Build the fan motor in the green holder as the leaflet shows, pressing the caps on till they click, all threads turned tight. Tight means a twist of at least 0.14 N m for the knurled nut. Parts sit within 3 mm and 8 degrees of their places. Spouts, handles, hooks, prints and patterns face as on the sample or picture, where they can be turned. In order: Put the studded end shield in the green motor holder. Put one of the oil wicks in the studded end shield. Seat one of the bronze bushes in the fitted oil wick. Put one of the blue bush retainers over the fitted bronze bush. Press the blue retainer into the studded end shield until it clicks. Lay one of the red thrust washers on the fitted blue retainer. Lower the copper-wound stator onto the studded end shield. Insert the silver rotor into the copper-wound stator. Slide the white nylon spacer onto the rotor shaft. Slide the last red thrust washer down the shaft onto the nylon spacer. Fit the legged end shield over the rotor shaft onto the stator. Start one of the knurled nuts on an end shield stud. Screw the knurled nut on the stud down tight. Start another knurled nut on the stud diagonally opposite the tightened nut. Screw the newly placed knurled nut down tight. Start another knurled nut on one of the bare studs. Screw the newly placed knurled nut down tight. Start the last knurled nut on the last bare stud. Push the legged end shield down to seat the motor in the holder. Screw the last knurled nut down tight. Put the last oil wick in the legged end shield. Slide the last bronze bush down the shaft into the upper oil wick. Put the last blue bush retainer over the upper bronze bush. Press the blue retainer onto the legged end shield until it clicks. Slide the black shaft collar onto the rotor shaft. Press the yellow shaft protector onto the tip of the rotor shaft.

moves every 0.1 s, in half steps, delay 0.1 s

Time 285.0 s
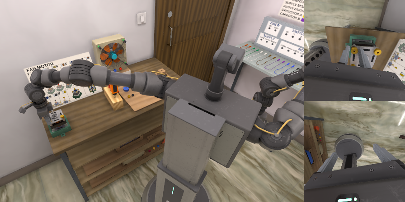C542 R645718435500600500581500442110e683602420 L361711433499600500447499585029e426626429

L500500500500386500500
L502500499502384499500e494522505
L503500501502386499500e496510506
L502500499499386498500e498506505
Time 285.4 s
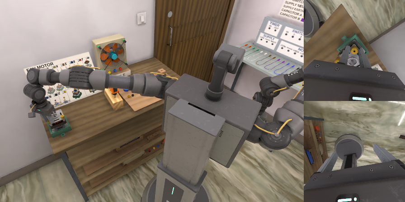C542 R645718435500600500581500442110e683602420 L361711433500600500402499519029e424632429

L500500500500386500500e499502503
L500500500500384500500e500500500
L500500500502386499500e501494502
L500500500502386499500e500500500
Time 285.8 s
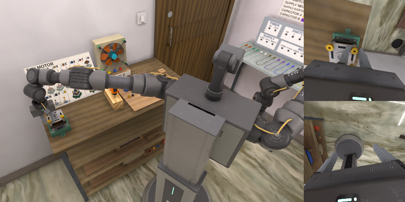C542 R645718435500600500581500442110e683602420 L361711433500600500426500432029e424632430

L500500500500384500500e500502500
L500498500500390500482e500502500
L500500500500430500500
L500500500500470500500
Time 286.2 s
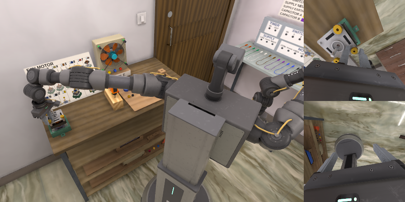C542 R645718435500600500581500442110e683602420 L361711433500600500488500401029e424633430

hold
L502500499500498500500
hold
hold
